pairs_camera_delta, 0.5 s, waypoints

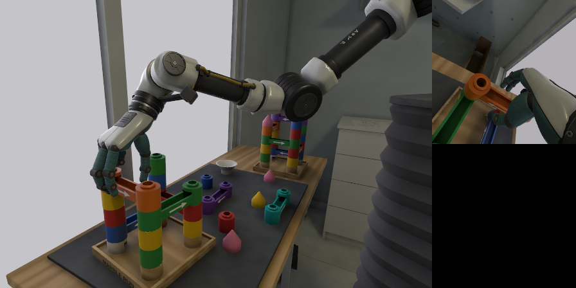R -172 75 492, -2 97 25, -59 19 -78, 56, tips 15 11 124, 24 82 126, 7 83 125, -10 40 66, -21 39 60. Base. Camera 410, 2 -96 -27

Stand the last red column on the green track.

position x=+44 y=-42 z=+36 rotation rx=+0.1 ry=+13.4 rz=+3.6 grip=+1 thumb thumb_x=+0 thumb_y=+0 thumb_z=+0 index index_x=+0 index_y=+1 index_z=+0 middle middle_x=+0 middle_y=+0 middle_z=+0 ring ring_x=+0 ring_y=+0 ring_z=+0 little little_x=+1 little_y=+0 little_z=+0 | base forward=+0 left=+0 turn_left=+0.0
